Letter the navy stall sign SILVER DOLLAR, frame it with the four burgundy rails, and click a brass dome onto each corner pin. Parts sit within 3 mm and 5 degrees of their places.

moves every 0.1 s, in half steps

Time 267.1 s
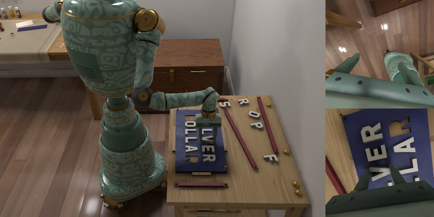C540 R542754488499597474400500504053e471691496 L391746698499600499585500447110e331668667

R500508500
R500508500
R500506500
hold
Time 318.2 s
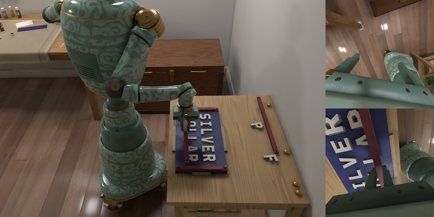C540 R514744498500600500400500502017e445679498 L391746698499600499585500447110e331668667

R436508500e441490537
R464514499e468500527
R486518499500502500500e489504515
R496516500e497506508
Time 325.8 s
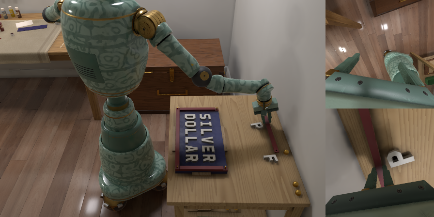C540 R620757521526597499403526504017e536686522 L391746698499600499585500447110e331668667

R471448488500500502500
R444446477501500506500
R421460467501500510500
R410474462501500514500
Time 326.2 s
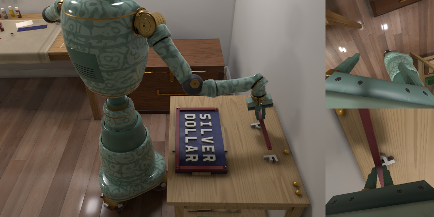C540 R607747516521598499402521504017e525688511 L391746698499600499585500447110e331668667

R404486460501500514500e430514454
R402492458501500514500e428514460
R402494458499500514500
R402494458499500514500
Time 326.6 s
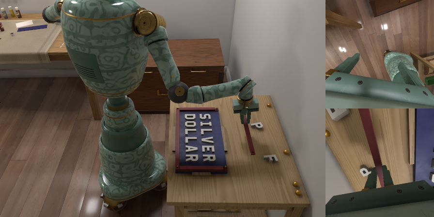C540 R586745507512599499401512504017e509691501 L391746698499600499585500447110e331668667

R402494460501500514500
R404494460501500514500
R408492462501500512500
R417494465501500512500e436492479
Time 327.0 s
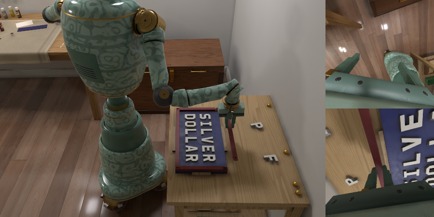C540 R566744499504600500400504505017e494689494 L391746698499600499585500447110e331668667

R435504473501500510500
R456514482
R479518492500500504500
R494516497
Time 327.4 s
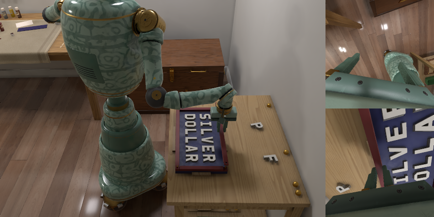C540 R558746496500600501400500504017e486689493 L391746698499600499585500447110e331668667

R500510500
R500506500
R500504500
hold
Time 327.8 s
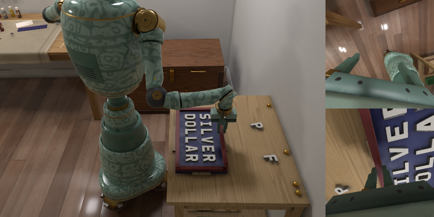C540 R558748496499600500400499505017e487689494 L391746698499600499585500447110e331668667

hold
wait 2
R498504500
R498510500
R500514500
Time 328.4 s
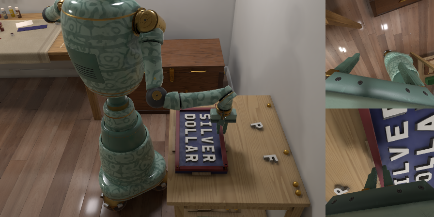C540 R558749496499600501400499504017e486690494 L391746698499600499585500447110e331668667

R500512500
R500510502
R500510500
R500510500
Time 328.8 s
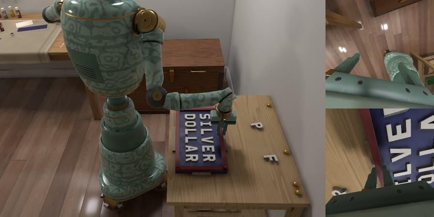C540 R558752497499600500400499504017e487691495 L391746698499600499585500447110e331668667

R502510500
R502512500
R502514500
R500510500
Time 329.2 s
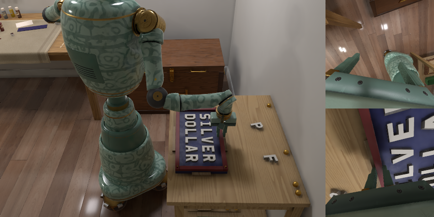C540 R559754497499600500400499504017e487692496 L391746698499600499585500447110e331668667

hold
hold
R500504500500500500511
hold
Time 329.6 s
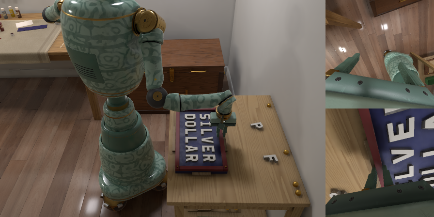C540 R559754497500600500400500504022e487692496 L391746698499600499585500447110e331668667

hold
hold
hold
R500500500
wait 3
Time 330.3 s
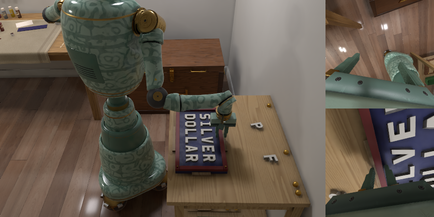C540 R559755497500600500400500504028e487692496 L391746698499600499585500447110e331668667

R506478503498496498500
R515460511496492496506
R532466523494482495500e520496500
R547486536491472491500
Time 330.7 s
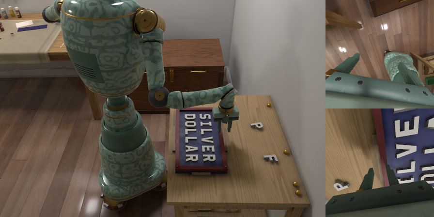C540 R564749500503600497400503495034e489691495 L391746698499600499585500447110e331668667

R558496543487466489500
R560498545487464489500
R558500545489466489500
R560500545489466487500
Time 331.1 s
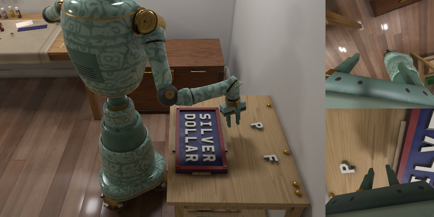C540 R577749510513599489406509468034e498692498 L391746698499600499585500447110e331668667

R560498545487464487500e538506519
R558498545487464487500e538506521
R560498547489466487500
R560498547489466487500
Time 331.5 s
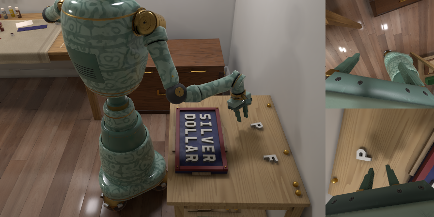C540 R588749518524596485416512447034e507692502 L391746698499600499585500447110e331668667

R560498547489464487500
R558498547489464487500
R558496547489466487500
R560496547489466487500
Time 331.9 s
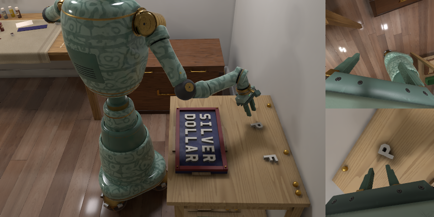C540 R603749530538591485437513423034e517691506 L391746698499600499585500447110e331668667

R558498547489466489500
R558498547487466489500
R558498547487464487500
R558496549489464487500e535492531
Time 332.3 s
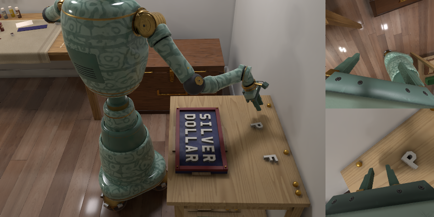C540 R616748540549586487461509409034e526688511 L391746698499600499585500447110e331668667

R559496551489464487500e535494535
R558498549489466487500
R556498547491468489500
R550498544491470491500
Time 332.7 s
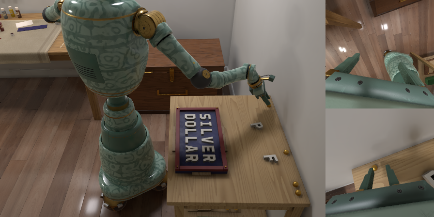C540 R629748550558581493485503401034e534686519 L391746698499600499585500447110e331668667

R537506533493476491500
R524516522495484494500
R511518511
R502514504
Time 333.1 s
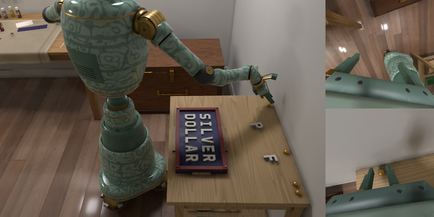C540 R634750554561579496495500400034e538685525 L391746698499600499585500447110e331668667

R498508500
hold
hold
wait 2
R498516500500498498500
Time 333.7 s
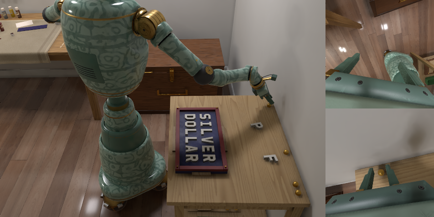C540 R634751554561579497495500400034e538686526 L391746698499600499585500447110e331668667

R498530502
R498534502
R500526500
R500516500
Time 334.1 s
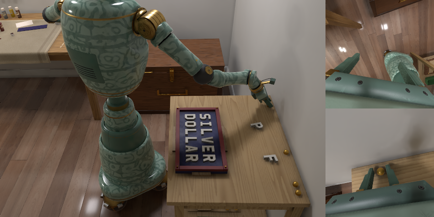C540 R633758554562579497496500400034e538687529 L391746698499600499585500447110e331668667

hold
hold
R498500500500500500466
hold
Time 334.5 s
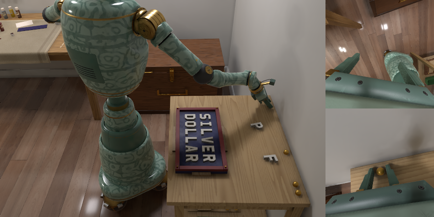C540 R633759554562579497496500400025e538688530 L391746698499600499585500447110e331668667

hold
R500498498
hold
hold
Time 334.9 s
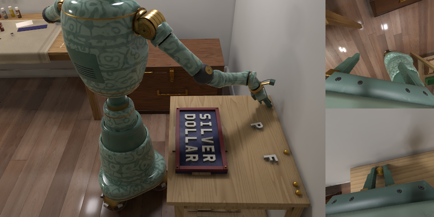C540 R633759554562579497496500400021e538688530 L391746698499600499585500447110e331668667

hold
R498474500
R490450499500504500500
R459444493500512502500e473502448
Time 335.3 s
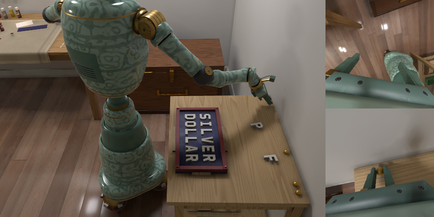C540 R631752554562579496493500400021e537686526 L391746698499600499585500447110e331668667

R425452490500522502500
R402466486500530500500
R394480485500534500500
R390490483500536500500e425548486
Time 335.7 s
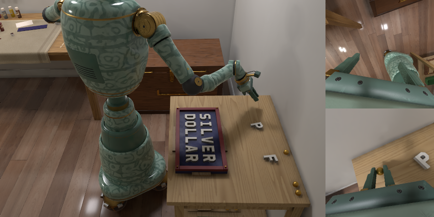C540 R611745552559579483472500404021e525691515 L391746698499600499585500447110e331668667

R388492484500536500500e418552499
R386492484498536500500e414552509
R386492484498536502500
R386494486498536502500
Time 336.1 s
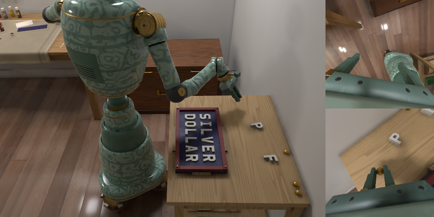C540 R586743549553579469449501414021e507702516 L391746698499600499585500447110e331668667

R386494486498536500500
R391494487500534500500
R399496489500532502500
R421506491498526502500
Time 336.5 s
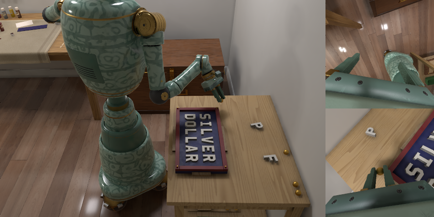C540 R564742547544579457430501429021e488709523 L391746698499600499585500447110e331668667

R445514493498518502500
R472518496
R490518499500504500500
R498514500
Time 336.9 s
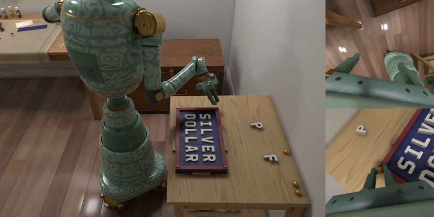C540 R559745546541579454426500433021e482710525 L391746698499600499585500447110e331668667

R500508502
R500504500
hold
hold
hold
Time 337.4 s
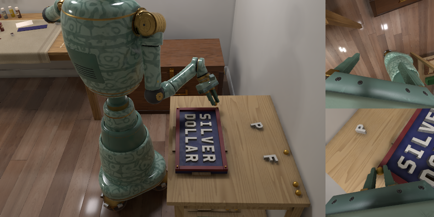C540 R559746546541579454426500433021e482710525 L391746698499600499585500447110e331668667

hold
R505502494
R511504485
R513506485
R509506489
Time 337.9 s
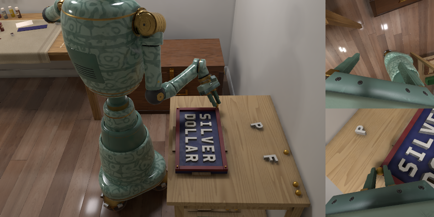C540 R561747544541579454426500433021e483709523 L391746698499600499585500447110e331668667

R504506496
R500504498
R500506498
R500508500
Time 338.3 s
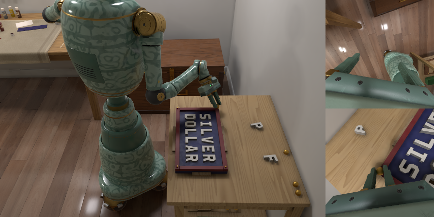C540 R561748543541579454426500433021e483709522 L391746698499600499585500447110e331668667

R500510500
R500510500
R498506500
hold
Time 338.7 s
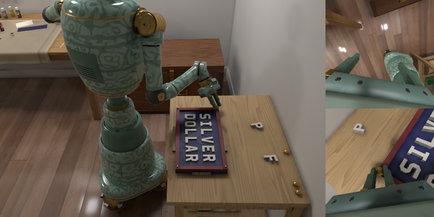C540 R561750543541579454426500433021e484709522 L391746698499600499585500447110e331668667

hold
hold
R502508498
R502514496
R502518496
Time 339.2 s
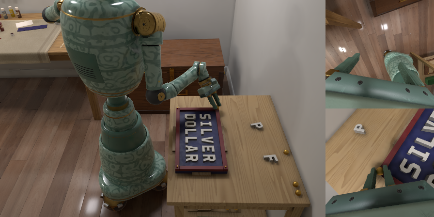C540 R561750543542578454426500433021e484709521 L391747699500600499585500447110e331668667

R504522496
hold
hold
R502520496
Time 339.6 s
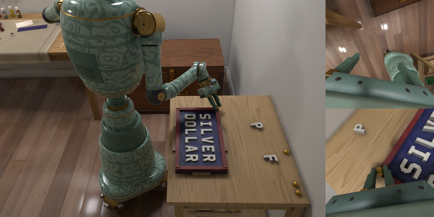C540 R562751543542578453426500433021e484709521 L391747699500600499585500447110e331668667

hold
R502518496
R500510498
R500502498
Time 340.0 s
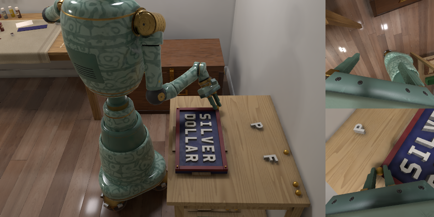C540 R562751543542578454426500433021e484709521 L391747698499600499585500447110e331668667

R498498500
R498496500
hold
hold
hold
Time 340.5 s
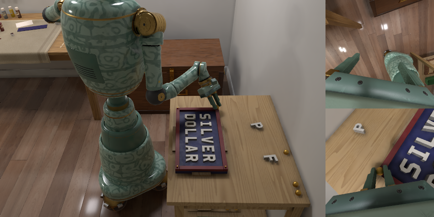C540 R561750543541579454426500433021e484709522 L391746698499600499585500447110e331668667

R500500500500500500510
R500500500500500500508
R500488498
R500476498
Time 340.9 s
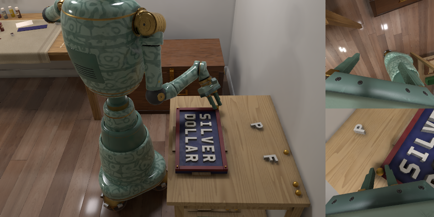C540 R561749543541579454426500433029e483709522 L391746698499600499585500447110e331668667

R502476498
R502482498
hold
R500496500
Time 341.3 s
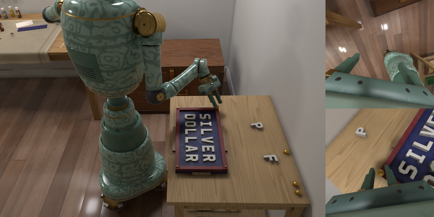C540 R562746543541579454426500433029e483709523 L391746698499600499585500447110e331668667

hold
R500500500500500500471
hold
hold
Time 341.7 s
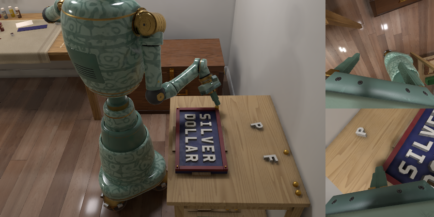C540 R562746543541579454426500433000e483709523 L391746698499600499585500447110e331668667

hold
R500502500
R500506500
R500512498
R502514498
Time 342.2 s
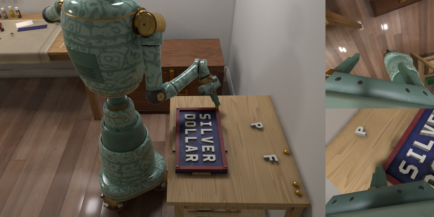C540 R562747543541579454426500433000e483709522 L391746698499600499585500447110e331668667

R502518496
R504524496
R504526496
hold
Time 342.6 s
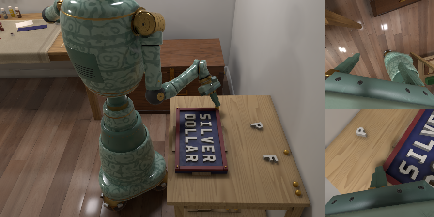C540 R562747543542578453426500433000e484709522 L391747699500600499585500447110e331668667

R504524496
hold
hold
R502508498
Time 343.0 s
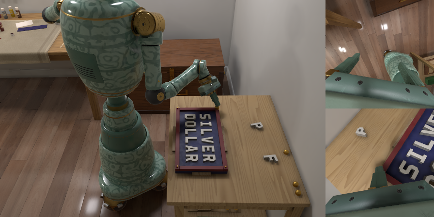C540 R562747543542578453426500433000e484709522 L391747699500600499585500447110e331668667

R500492500502500504529
R498490500
R498492500
hold
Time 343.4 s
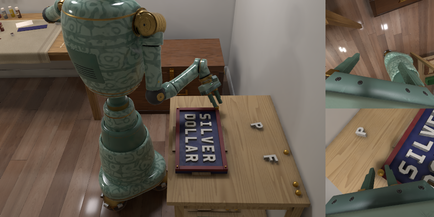C540 R562746543541579454426500433029e483709523 L391746698499600499585500447110e331668667

R500500500
R500506500
R498514500
R498520500
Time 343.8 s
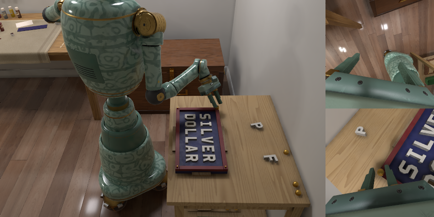C540 R561747543541579454426500433029e483709523 L391746698499600499585500447110e331668667

R500522500
R500516500
hold
hold
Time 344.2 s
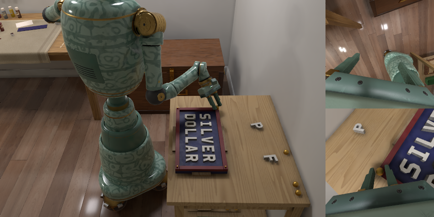C540 R561750543541579454426500433029e483709522 L391746698499600499585500447110e331668667

R500498500500500500471
hold
R500500500
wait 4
R500498500
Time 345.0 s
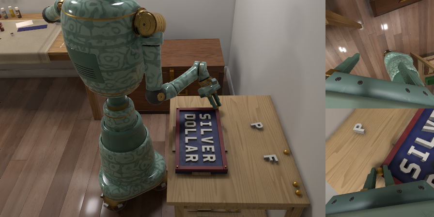C540 R561750543541579454426500433021e483709522 L391746698499600499585500447110e331668667

hold
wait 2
R500498500500500500510
R500498500500500500509
hold
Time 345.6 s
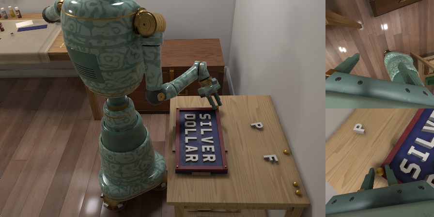C540 R561750543541579454426500433030e483709522 L391746698499600499585500447110e331668667

hold
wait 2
R500486498
R500474498
R500470500
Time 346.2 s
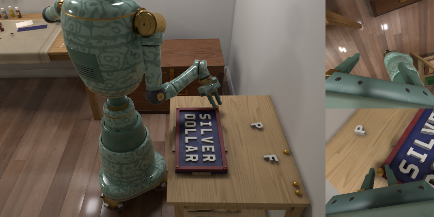C540 R561747543541579454426500433030e483709523 L391746698499600499585500447110e331668667

R500476500
R500486500
hold
hold
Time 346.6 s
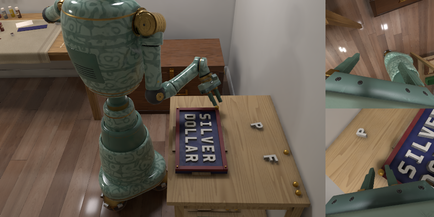C540 R561744543541579454426500433030e483710524 L391746698499600499585500447110e331668667

hold
B498499500
B494497500
B488493500
B481489500
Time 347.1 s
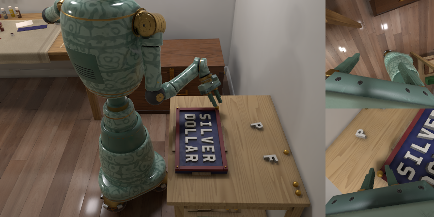C540 R561744540541579454426500433030e482710521 L391747696499600499585500447110e331668664

B474485500
B468482500
B463479500
B460477500
